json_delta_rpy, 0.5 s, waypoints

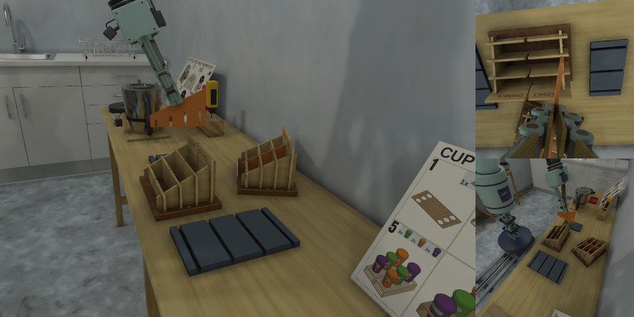R 744 -11 256, 40 -9 -91, 22 98 0, 5. Base. Camera 533 -879 440, 39 84 -38, 91 -41 4

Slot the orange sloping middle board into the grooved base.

{"arm": {"position": {"x": -22.3, "y": -72.2, "z": -8.6}, "rotation": {"roll": 0.0, "pitch": 0.1, "yaw": 12.4}, "grip": 0.00}}
